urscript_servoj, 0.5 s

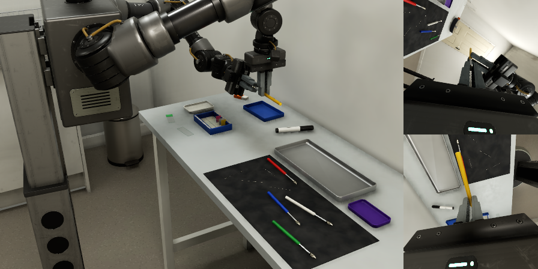R joints 115 13 -114 96 -70 22 -103, 532 -110 238, 0 0 -100, -100 -10 0, 7. L joints 83 26 -125 98 35 14 -172, 526 -46 230, 9 -100 0, 34 3 94, 6. Torso joints 803. Camera -36 -1265 751, 27 85 -45, 95 -32 -3
servoj([2.0012, 0.2189, -1.9821, 1.6808, -1.2143, 0.3823, -1.7947]) # right
rq_move(238) # right
servoj([1.4544, 0.4618, -2.1904, 1.7163, 0.6066, 0.2529, -2.9959]) # left
rq_move(241) # left
set_torso([0.803])

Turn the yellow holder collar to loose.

servoj([2.0012, 0.2173, -1.9826, 1.6801, -1.2153, 0.3814, -1.7923]) # right
rq_move(254) # right
servoj([1.4341, 0.4740, -2.1512, 1.7167, 0.5712, 0.2623, -2.8166]) # left
rq_move(247) # left
